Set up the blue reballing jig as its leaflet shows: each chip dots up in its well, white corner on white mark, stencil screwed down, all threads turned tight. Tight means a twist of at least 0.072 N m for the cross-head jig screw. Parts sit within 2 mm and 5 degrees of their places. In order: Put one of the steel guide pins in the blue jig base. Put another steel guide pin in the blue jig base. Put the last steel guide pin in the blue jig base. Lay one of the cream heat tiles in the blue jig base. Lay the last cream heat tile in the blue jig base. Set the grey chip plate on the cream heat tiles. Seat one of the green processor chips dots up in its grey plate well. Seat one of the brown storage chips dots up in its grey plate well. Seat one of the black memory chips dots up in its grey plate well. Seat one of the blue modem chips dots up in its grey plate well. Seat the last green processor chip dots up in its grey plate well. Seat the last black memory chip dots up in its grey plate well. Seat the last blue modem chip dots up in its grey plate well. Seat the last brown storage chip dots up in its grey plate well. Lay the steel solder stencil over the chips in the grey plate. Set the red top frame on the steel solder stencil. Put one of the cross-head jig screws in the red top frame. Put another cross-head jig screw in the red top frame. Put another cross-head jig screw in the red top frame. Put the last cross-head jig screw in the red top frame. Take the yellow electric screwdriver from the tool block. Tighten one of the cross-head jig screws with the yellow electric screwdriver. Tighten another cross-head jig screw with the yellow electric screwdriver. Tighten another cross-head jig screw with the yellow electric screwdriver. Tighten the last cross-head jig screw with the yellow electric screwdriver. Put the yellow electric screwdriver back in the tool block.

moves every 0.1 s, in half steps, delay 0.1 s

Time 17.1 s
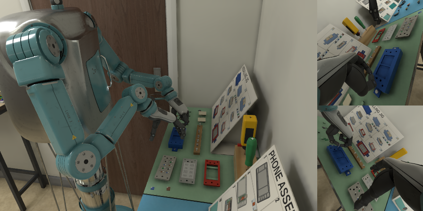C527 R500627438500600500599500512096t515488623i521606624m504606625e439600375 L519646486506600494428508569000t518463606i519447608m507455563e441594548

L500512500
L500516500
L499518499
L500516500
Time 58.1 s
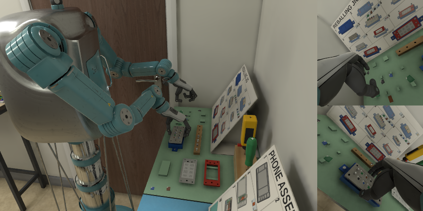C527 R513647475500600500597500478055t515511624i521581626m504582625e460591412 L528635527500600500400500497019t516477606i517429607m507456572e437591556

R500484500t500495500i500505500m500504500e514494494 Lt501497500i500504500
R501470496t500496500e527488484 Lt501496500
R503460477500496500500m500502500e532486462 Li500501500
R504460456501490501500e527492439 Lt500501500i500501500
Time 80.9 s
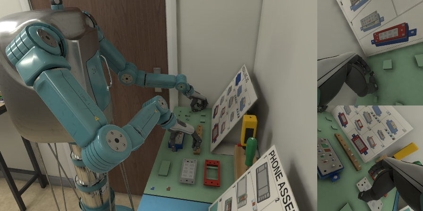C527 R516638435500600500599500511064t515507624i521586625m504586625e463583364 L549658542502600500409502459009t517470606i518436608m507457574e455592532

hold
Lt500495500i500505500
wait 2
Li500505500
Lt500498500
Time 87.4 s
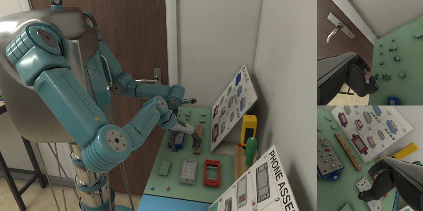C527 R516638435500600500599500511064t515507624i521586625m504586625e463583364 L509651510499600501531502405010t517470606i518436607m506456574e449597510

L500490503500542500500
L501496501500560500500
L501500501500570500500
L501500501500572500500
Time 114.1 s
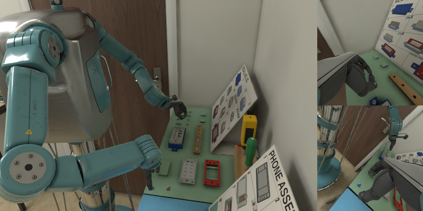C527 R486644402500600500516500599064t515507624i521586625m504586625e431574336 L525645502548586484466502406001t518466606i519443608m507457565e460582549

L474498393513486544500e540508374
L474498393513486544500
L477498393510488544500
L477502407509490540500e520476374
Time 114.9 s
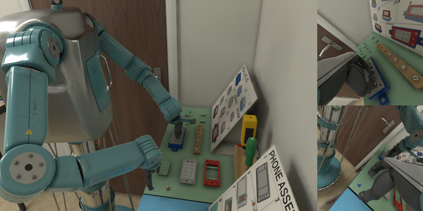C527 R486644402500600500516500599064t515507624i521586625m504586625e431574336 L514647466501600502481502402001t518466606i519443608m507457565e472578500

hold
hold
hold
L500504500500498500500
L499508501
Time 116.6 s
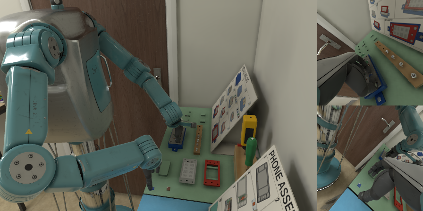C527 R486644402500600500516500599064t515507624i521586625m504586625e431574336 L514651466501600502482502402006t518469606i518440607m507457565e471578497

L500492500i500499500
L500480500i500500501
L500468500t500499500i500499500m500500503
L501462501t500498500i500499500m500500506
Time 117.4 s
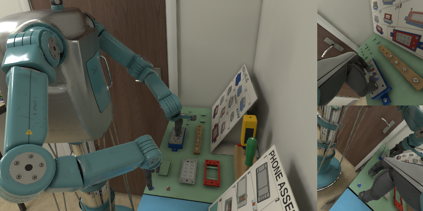C527 R486644402500600500516500599064t515507624i521586625m504586625e431574336 L514643466501600502482502402007t518469606i518437608m507457572e475576501

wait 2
Lm500500501
Ri500501500m500499500
Rt500496501i498506501m500489498
Rt500489500i496512500m501467479
Rt500484499i495513499m502461461
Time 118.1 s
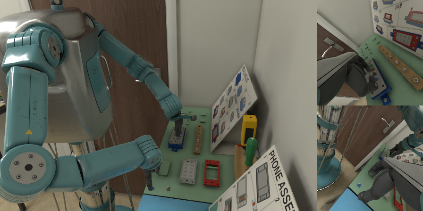C527 R486644402500600500516500599065t515504625i520591626m504578623e431574336 L514643467501600502482502402007t518468606i518437608m507456574e475576501

Rt500486498i496512498m502473459
hold
hold
Rm500500494
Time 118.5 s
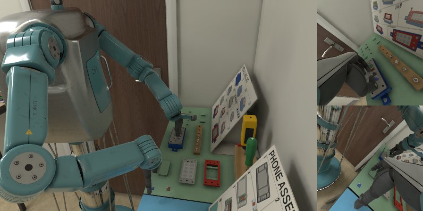C527 R486644402500600500516500599070t515489623i515605624m506543579e431574336 L514643467501600502482502402007t518468606i518437608m507456574e475576501

hold
hold
Rm500500499
hold
Le494506500
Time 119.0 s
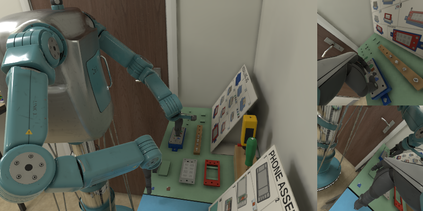C527 R486644402500600500516500599071t515488623i515605624m506544575e431574336 L514643467501600502482502402007t518468606i518437608m507456574e475576501

Le483518497
L499500499e473526493
Le470528490
L500500500e467528487
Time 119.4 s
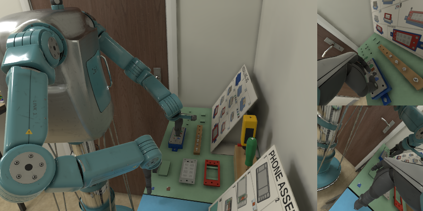C527 R486644402500600500516500599071t515488623i515605624m506544575e431574336 L514643466500600502482502402007t518468606i518437608m507456574e472579500

Le467526485
Le469524483
Le476518487
hold
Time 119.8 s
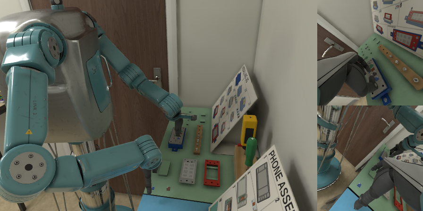C527 R486644402500600500516500599071t515488623i515605624m506544575e431574336 L514643466500600502482502402007t518468606i518437608m507456574e465584497

hold
hold
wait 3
R500508500t500508501i500491501 L503484494497502500500e540470525
R500514500t500514501i500486501 L501474501e567450543
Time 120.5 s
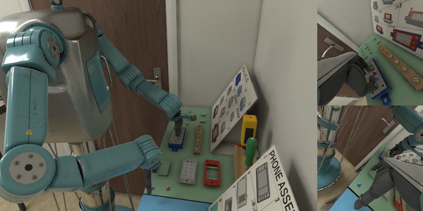C527 R486644402500600500516500599071t515488623i515605624m506544575e431574336 L514643466501600502482502402007t518468606i518437608m507456574e464585496

R500518500501500501500t500514499i500485496 L501470513501502501500e557450542
R500522500t500511494i500487489 L504474535501516501500e540468559
R500524500503500500500t500511488i501487484 L512476557500536503500e527480592
R500516500501500499500t501511485i501489488 L519486586500554503500e516484629
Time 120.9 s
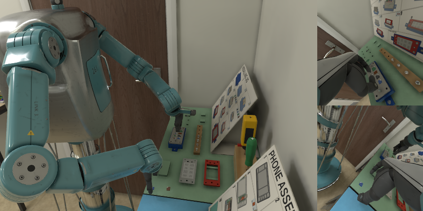C527 R486647402500600501516499599045t515505622i515585620m506544575e431576337 L515637469502600502476502403007t518468606i518437608m507456574e475577506

Rt501510488i501490494 L523496605499566501500e505476648
Rt501512493i501491498 L523500613499570501500
R500500500t501510497i501489499 L523500613499572501500
Rt501511499i500495499 L523500613499572501500
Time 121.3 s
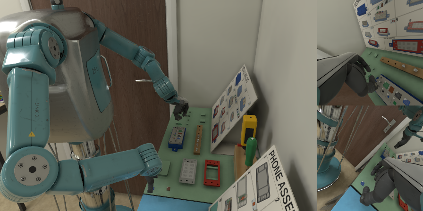C527 R486649402500600502516498599023t517519607i517571608m506544575e431576338 L520635489501600501436501423007t518468606i518437608m507456574e476572536

Ri501495500 L525500612499572501500
Ri500497500 L525498612500570500500
Rt499496500i500499500 L525500609500568500500
Rt500499499i501495498m500500498 L522500589500556500500
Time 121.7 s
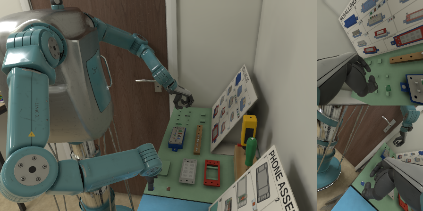C527 R486649402500600502516498599009t517530606i518564608m506543574e431577338 L525635513500600500406500466007t518468606i518437608m507456574e467561564

Rt500501500i500499500m500501500 L500500500500502500500
Rt501504500m500500501
Rt500502500i500498500m500500501
Rt501505498i501494498m500500497 L499504501500502500500
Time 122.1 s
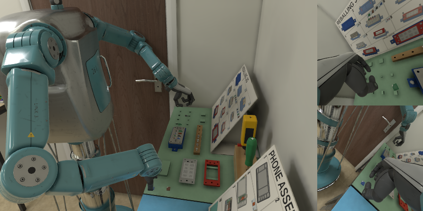C527 R486650402500600502516498599008t517530606i518562607m506544574e431577338 L525635515500600500404500474007t518468606i518437608m507456574e465559567

Rt501509496i502491495m500500497
Rt500499501i499503501m500500501
Rm500500502 L501502501e487520499
Rm500500502 Le475540497
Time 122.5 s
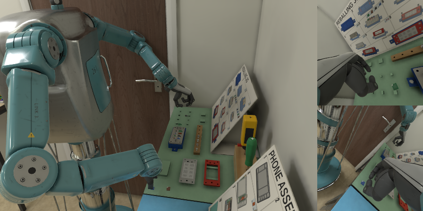C527 R486650402500600502516498599000t518536604i519556605m506543572e431577338 L525635515500600501403500475007t518468606i518437608m507456574e465559567

Rt500498501 L501500501500500500500
Ri500501500
hold
L501500504
hold
L504500501
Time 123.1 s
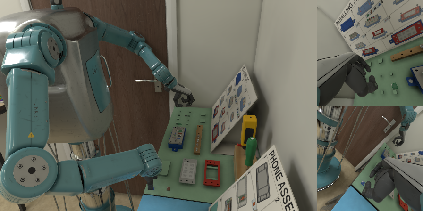C527 R486650402500600502516498599007t518531607i518563608m506543574e431577338 L525636515500600501403500475007t518468606i518437608m507456574e464560567

L508500489499496499500
L513500470499494499500
L517500455500492500500
L517498449500490500500
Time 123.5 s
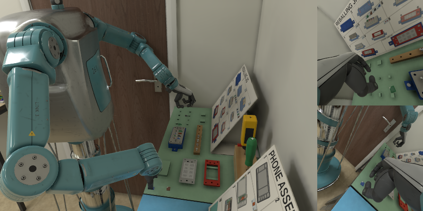C527 R486649402500600501516499599007t518531607i518563608m506543574e431576338 L526636511500600500404500473007t518468606i518437608m507456574e466561564

L515500453500490500500
L513502462500492500500
L508500477
hold
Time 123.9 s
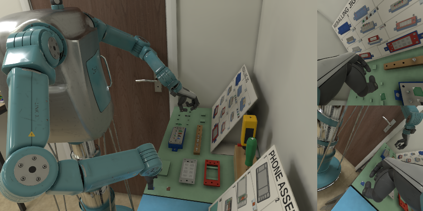C527 R486649402500600501516499599007t518531607i518563608m506543574e431577338 L529636502500600500406500467007t518468606i518437608m507456574e471564556

L500500497
hold
hold
hold
Le480526500
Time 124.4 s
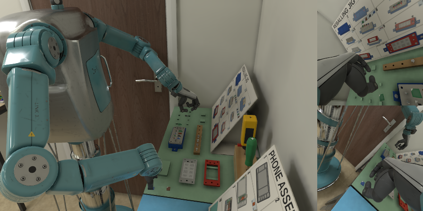C527 R486649402500600502516498599007t518531607i518563608m506543574e431577338 L530635501500600500406500467007t518468606i518437608m507456574e472565554

Le466548497
Le462556493
Le463554489
Le462552485
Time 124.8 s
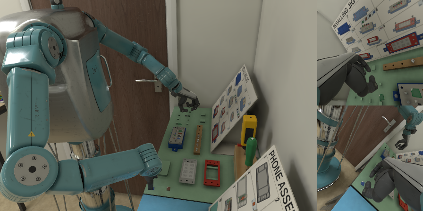C527 R486650402500600502516498599007t518531607i518563608m506543574e431577338 L529635501500600500406500467007t518468606i518437608m507456574e466572554

Le459550479
Le459550473
L500500500e460548469
Le462546465
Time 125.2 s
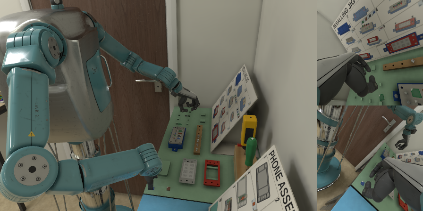C527 R486649402500600501516498599007t518531607i518563608m506543574e431576338 L530635501500600500406500467007t518468606i518437608m507456574e458583549

Le462544459
Le464538459
L499500501
hold
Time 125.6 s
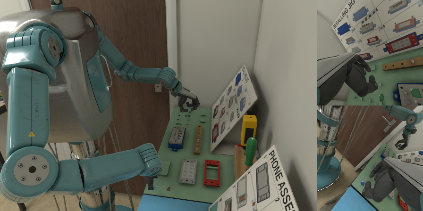C527 R486649402500600502516498599007t518531607i518563608m506543574e431576338 L530635501500600500406500467007t518468606i518437608m507456574e450592541

hold
hold
hold
L489514506500496500500t499505500i499495500
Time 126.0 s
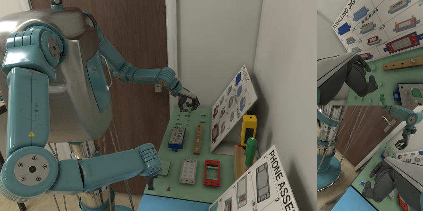C527 R486649402500600501516498599007t518531607i518563608m506543574e431576338 L529635502500600500406500467007t518468606i518437608m507456574e450593541

L475530514499490499500t499506500
L456546524500482497500
L449556529501478499500
L462554521501484499500
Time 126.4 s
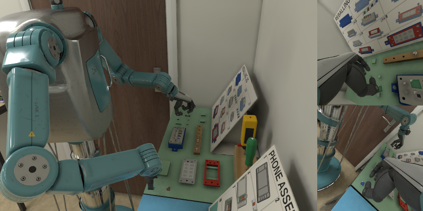C527 R486649402500600502516498599007t518531607i518563608m506543574e431576338 L523642505501600500409501458015t517474606i517433608m507456574e444595542

L482542510
L494524503500498500500
hold
hold
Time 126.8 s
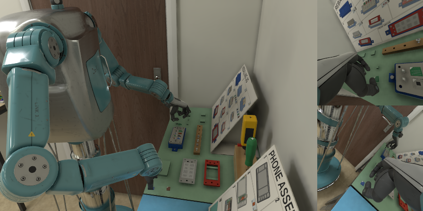C527 R486649402500600502516498599007t518531607i518563608m506543574e431576338 L519650507502600500412502453015t517474606i517432608m507456574e439597542

hold
L500518500
L500534500
L497538500500502500500
L499532499
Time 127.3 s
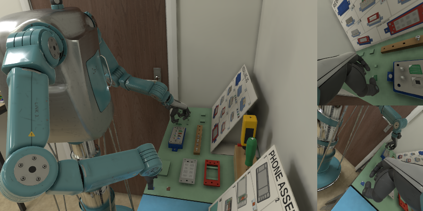C527 R486649402500600501516498599007t518531607i518563608m506543574e431576338 L519653507502600500412502453015t517474606i517432608m507456574e438597541

L500520500
hold
L500502500
hold
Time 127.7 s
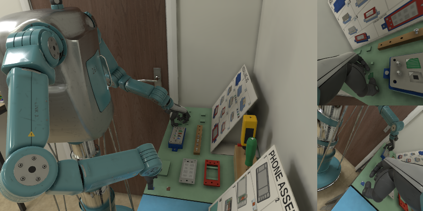C527 R486649402500600501516498599007t518531607i518563608m506543574e431576338 L519658507502600500411502454015t517474606i517433607m507456574e438598540

Lt500500501
Lt501495501i501504501
hold
Li501505500
Lt500497500i500505500
Li500505500
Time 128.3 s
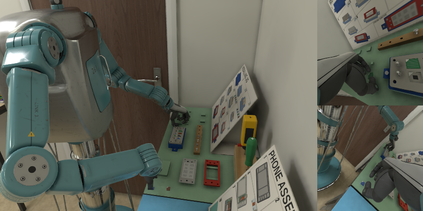C527 R486649402500600502516498599007t518531607i518563608m506543574e431576338 L519657507502600500411502454009t517471607i518437608m507456574e438598540

Lt500497500i500505500
Lt500497500i500505500
Lt500499499i500501499
Lt501497498i501503498m500500497
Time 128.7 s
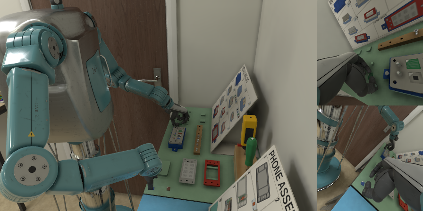C527 R486649402500600502516498599007t518531607i518563608m506543574e431576338 L519657507502600500411502454007t517470607i518441608m507456574e438598540

hold
L500496500m500500497
L500482500t500498499i501505499m500500497
L500468500
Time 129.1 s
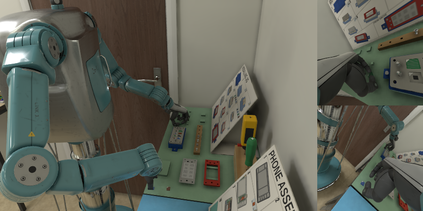C527 R486650402500600502516498599007t518531607i518563608m506543574e431576338 L519657507502600500411502454005t518468606i519440608m507456571e438598540

L499460501t499498499i500505498m500500497
L500468500
L501484501m500500497
hold
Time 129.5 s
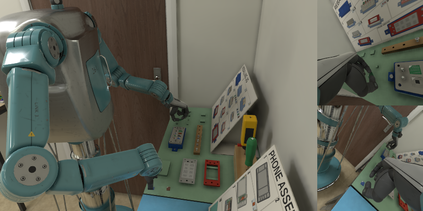C527 R486649402500600502516498599007t518531607i518563608m506543574e431576338 L519650507502600500411502454005t518468607i518441609m507456568e438597541

Lm500500497
L500500500
L499498499
L499484496500502500500
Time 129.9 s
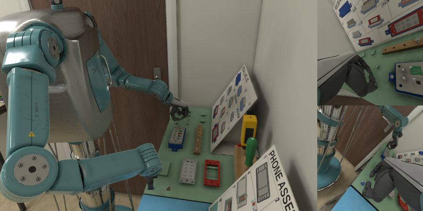C527 R486649402500600501516498599007t518531607i518563608m506543574e431576338 L519650508502600500411502454005t518468607i518441609m507456564e438597541

L497472486500508500500
L491472463500522500500
L484482436500538500500e507496507
L481492417500552500500e510496504
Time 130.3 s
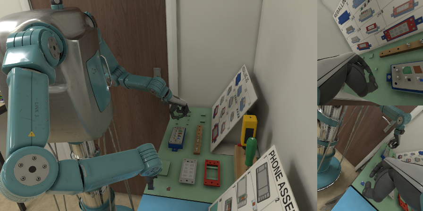C527 R486649402500600501516498599007t518531607i518563608m506543574e431576338 L518645502502600500407502464005t518468607i518441609m507456564e438597542

L478498405500558500500e513496499
L478498400500560500500e518496493
L478500405500558500500
L481506422500548500500
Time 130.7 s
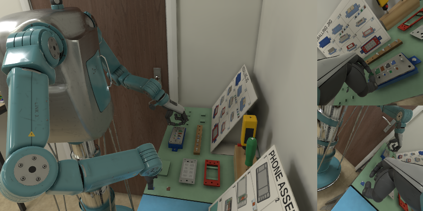C527 R486649402500600501516499599007t518531607i518563608m506543574e431576338 L513644482502600500400502505005t518468607i518441609m507456564e441596542

L487514445499534501500
L493522470497518500500
L497528489
L499522499
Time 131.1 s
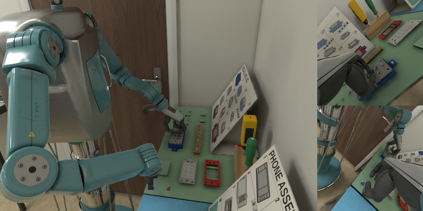C527 R486649402500600501516498599007t518531607i518563608m506543574e431576338 L510648472502600499404502526005t518468607i518441609m507456564e444596539

hold
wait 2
L500502500
L501504499
L501504499
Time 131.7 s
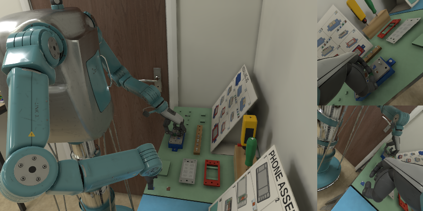C527 R486649402500600502516498599007t518531607i518563608m506543574e431576338 L510650472502600499404502526005t518468607i518441609m507456564e443596539

L500504500
hold
hold
hold
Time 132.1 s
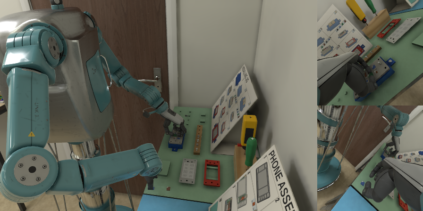C527 R486649402500600501516498599007t518531607i518563608m506543574e431576338 L511650472502600499404503526005t518468607i518441609m507456564e443596538

L500500500
hold
hold
hold
L500502500
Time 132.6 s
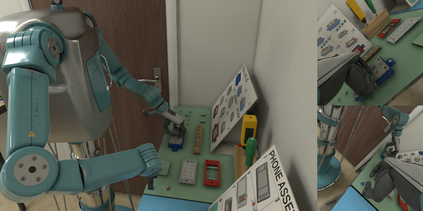C527 R486649402500600502516498599007t518531607i518563608m506543574e431577338 L511650472502600499404502526005t518468607i518441608m507456564e443596538

hold
hold
Lt499499499i500503499
Lt500501500i500501500
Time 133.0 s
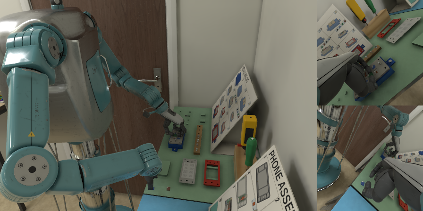C527 R486649402500600502516498599007t518531607i518563608m506543574e431576338 L511650472502600499404502526005t518468607i518441608m507456564e443597538

Li500499500
Lt500502500i500498500
Lt500503501i499497500
L500502500t500504501i499496500
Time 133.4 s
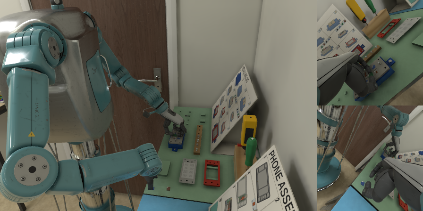C527 R486649402500600502516498599007t518531607i518563608m506543574e431577338 L511650472502600499404502526006t518469607i518440608m507456564e443597538

Lt500505501i499495500
Lt500504500
L499494501t500504500i500499500
L499482501
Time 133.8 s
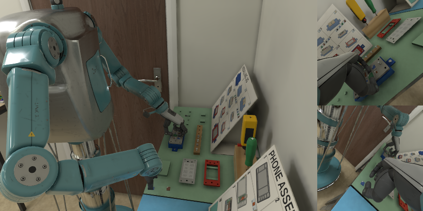C527 R486649402500600502516498599007t518531607i518563608m506543574e431576338 L511650472502600499404502526013t518473607i517435608m507456564e443597538

L501468501t500499500i500499500m500500503
L501460499t500497500i500499500m500500506
L501468499t500496500m500500506
L500484500i500501500m499500506
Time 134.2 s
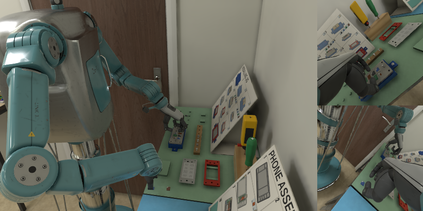C527 R486649402500600502516498599007t518531607i518563608m506543574e431577338 L511644472502600499404503526013t518473607i517434608m507456569e444596540

hold
Lm500500503
hold
L500500500501502501500t500499500i501503500m500500501
L503502503501512504500t500496500i501505500
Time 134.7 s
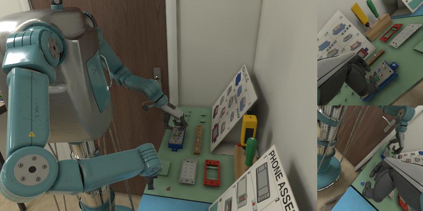C527 R486649402500600501516498599007t518531607i518563608m506543574e431576338 L511643472502600499404502526010t518471607i517435608m506457574e444596540

L506504506503522506500e524482518
L507508507503528508500t500496500e531476522
L509514506503528508500t500500499i500502499m500500499
L504524504503520506500i500501500m500500501
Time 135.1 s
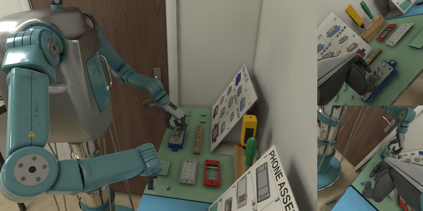C527 R486649402500600501516498599007t518531607i518563608m506543574e431576338 L511644473498600501408498539004t518467607i518440608m506457574e448592543

L501528501i500501499m500500501
L500520500499502501500t500498499i500503499m500500499
Lt499500500i500501500m500499500
Lt500498499i500502499m500500499
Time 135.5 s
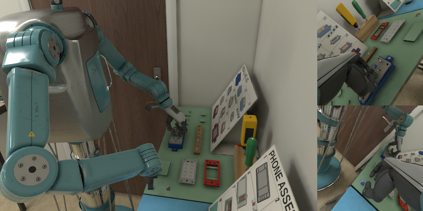C527 R486649402500600501516498599007t518531607i518563608m506543574e431576338 L512648474495600502412495547003t518467606i518441607m506457574e450591543

Lt500499501i500498501m500500501
hold
L500502500
L500506500
L499510499
